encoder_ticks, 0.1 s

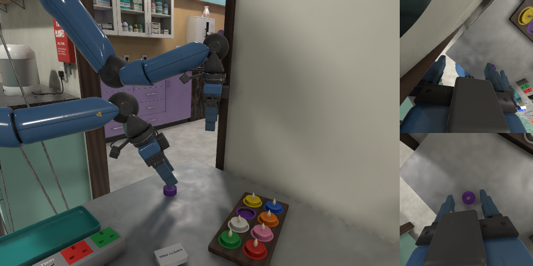R joints -36 6 91 -8 -68 16, 501 54 856, 47 18 -87, 36 -93 0, 62. L joints -1 30 82 0 -112 1, 600 206 972, 0 0 -100, 0 -100 0, 94. Torso joints 742. Camera 651 -564 1197, -11 94 -32, 99 12 4
1640,2111,3087,1958,1277,2229,62,2035,2387,2986,2048,771,2061,94,742

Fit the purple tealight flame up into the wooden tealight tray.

1643,2114,3053,1958,1307,2230,62,2035,2387,2985,2048,771,2061,94,742
